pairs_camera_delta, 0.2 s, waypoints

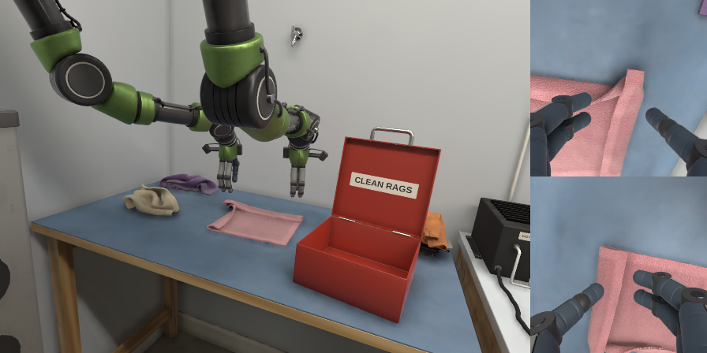R 97 39 991, -2 93 38, -7 37 -92, 30, tips 0 -24 146, 12 23 147, -12 23 147. L -112 21 1047, 0 92 40, 24 -39 89, 57, tips 0 38 146, 12 -36 147, -12 -37 147. Base. Camera 397, 7 -97 -25

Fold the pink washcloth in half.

R: position x=-19 y=+8 z=-60 rotation rx=+0.6 ry=+0.2 rz=-0.3 grip=+1 thumb thumb_x=+0 thumb_y=-1 thumb_z=+0 index index_x=+0 index_y=+1 index_z=+0 middle middle_x=+0 middle_y=+0 middle_z=+0 | L: position x=+2 y=+3 z=-53 rotation rx=+0.1 ry=+0.2 rz=+0.5 grip=+1 thumb thumb_x=+0 thumb_y=+0 thumb_z=+0 index index_x=+0 index_y=+0 index_z=+0 middle middle_x=+0 middle_y=+1 middle_z=-1 | base forward=+0 left=+0 turn_left=+0.0
